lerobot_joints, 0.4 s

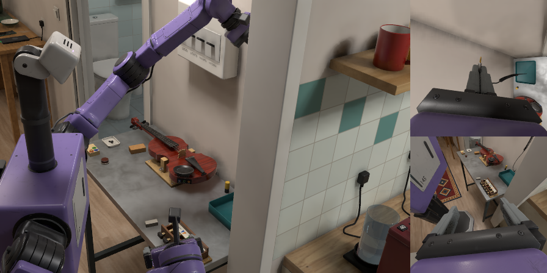R joints 146 93 51 127 121 87 -95, 354 -195 369, -6 84 -54, 97 17 16, 94. L joints 133 35 90 49 63 101 -97, 652 312 654, 73 -11 -67, -68 -18 -71, 7. Torso joints 830. Base. Camera 311 -1012 1123, 12 86 -49, 99 -11 5
{"right_j1.pos": 146.2, "right_j2.pos": 93.0, "right_j3.pos": 51.0, "right_j4.pos": 127.3, "right_j5.pos": 121.1, "right_j6.pos": 86.9, "right_j7.pos": -94.7, "right_grip.pos": 100, "left_j1.pos": 132.7, "left_j2.pos": 34.9, "left_j3.pos": 90.5, "left_j4.pos": 49.1, "left_j5.pos": 63.3, "left_j6.pos": 101.3, "left_j7.pos": -97.2, "left_grip.pos": 7, "t1.pos": 829.8, "forward.pos": 0.0, "left.pos": 0.0, "turn_left.pos": 0.0}

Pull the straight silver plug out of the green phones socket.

{"right_j1.pos": 146.2, "right_j2.pos": 93.0, "right_j3.pos": 51.0, "right_j4.pos": 127.3, "right_j5.pos": 121.1, "right_j6.pos": 86.8, "right_j7.pos": -94.7, "right_grip.pos": 100, "left_j1.pos": 132.7, "left_j2.pos": 34.9, "left_j3.pos": 90.5, "left_j4.pos": 49.1, "left_j5.pos": 63.3, "left_j6.pos": 101.3, "left_j7.pos": -97.2, "left_grip.pos": 0, "t1.pos": 829.8, "forward.pos": 0.1, "left.pos": 0.0, "turn_left.pos": 0.0}
